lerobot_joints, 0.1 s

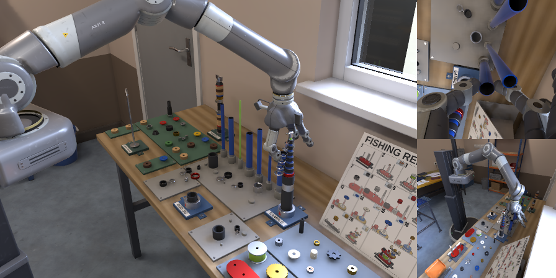R joints 15 66 -31 66 20 63 -58, 667 -361 167, 5 -1 -100, 99 -16 5, 20, tips 0 -22 175, 30 110 168, 0 21 177, -30 105 172. Torso joints 894. Base. Camera -266 -850 763, 68 57 -46, 63 -78 -4
{"j1.pos": 14.7, "j2.pos": 66.2, "j3.pos": -30.8, "j4.pos": 66.4, "j5.pos": 19.7, "j6.pos": 63.1, "j7.pos": -58.4, "grip.pos": 13, "thumb_x.pos": 0.0, "thumb_y.pos": -22.4, "thumb_z.pos": 175.1, "index_x.pos": 30.3, "index_y.pos": 110.0, "index_z.pos": 168.5, "middle_x.pos": 0.0, "middle_y.pos": 21.2, "middle_z.pos": 177.3, "ring_x.pos": -30.3, "ring_y.pos": 105.1, "ring_z.pos": 172.1, "t1.pos": 894.0, "forward.pos": 0.0, "left.pos": 0.0, "turn_left.pos": 0.0}

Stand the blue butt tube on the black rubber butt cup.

{"j1.pos": 13.9, "j2.pos": 62.4, "j3.pos": -31.5, "j4.pos": 68.3, "j5.pos": 17.6, "j6.pos": 65.5, "j7.pos": -58.7, "grip.pos": 4, "thumb_x.pos": 0.0, "thumb_y.pos": -13.6, "thumb_z.pos": 172.4, "index_x.pos": 30.3, "index_y.pos": 102.1, "index_z.pos": 173.4, "middle_x.pos": 0.0, "middle_y.pos": 8.0, "middle_z.pos": 172.4, "ring_x.pos": -30.3, "ring_y.pos": 108.7, "ring_z.pos": 168.9, "t1.pos": 894.1, "forward.pos": 0.0, "left.pos": 0.0, "turn_left.pos": 0.0}
